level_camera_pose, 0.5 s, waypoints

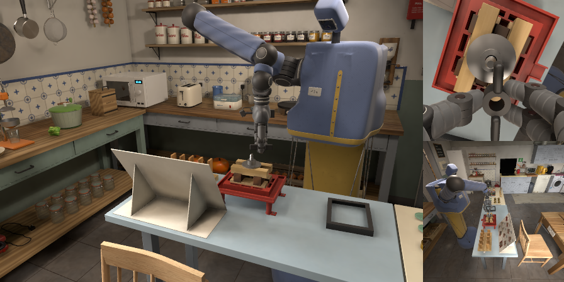R 188 442 1187, 1 100 0, 12 -1 99, 20, tips 0 -21 175, 15 21 178, -15 21 178. Base. Camera 1520, -1 33 94, 100 3 0
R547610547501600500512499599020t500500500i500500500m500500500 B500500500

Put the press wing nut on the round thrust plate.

R538610545500600501510499599005t500528487i500477491m500477491
